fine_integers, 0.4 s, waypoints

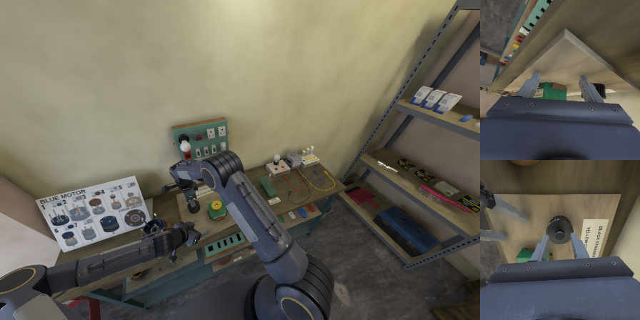R 575 13 796, 0 0 -100, 99 13 0, 42. L 454 11 737, 43 -54 -73, 78 62 0, 76. Base. Camera 51 -31 1498, 68 -29 -67, -39 -92 0
57531,1279,79552,20644,23647,-28,4153,45354,1138,73705,10554,21853,-4200,7597,0,0,0

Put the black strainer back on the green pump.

57528,1113,77245,20670,23685,19,4153,45375,1119,73634,10557,21862,-4210,7600,0,4,1
